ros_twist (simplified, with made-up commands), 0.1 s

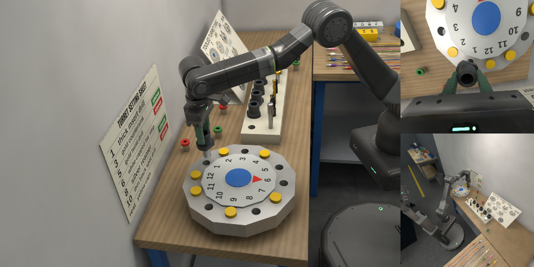R 717 -21 179, 0 -1 -100, 49 87 -1, 42. Base. Camera 781 919 895, -5 -80 -60, -98 16 -13

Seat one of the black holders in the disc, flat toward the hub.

twist: {linear: {x: 0.022, y: 0.019, z: -0.031}, angular: {x: -0.02, y: 0.02, z: -0.04}}
gripper: {position: 0.026}
cmd_vel: {linear: {x: 0.000, y: 0.000}, angular: {z: 0.00}}
